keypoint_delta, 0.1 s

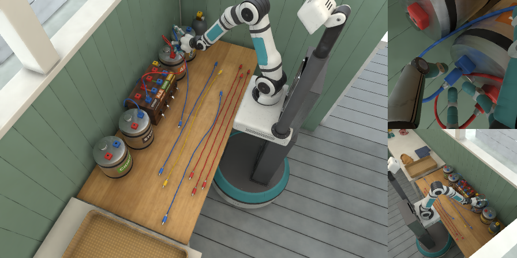R -102 1163 1298, -64 54 55, -65 1 -76, 37, tips 0 -26 146, 111 -36 129, 12 24 142, -16 22 146, -98 -32 140. Base. Camera 1395, 0 86 51, 100 0 0

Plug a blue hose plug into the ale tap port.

R500497501504504502498504495t500499500i500500500m501501500r500500500l500500500 B500500500
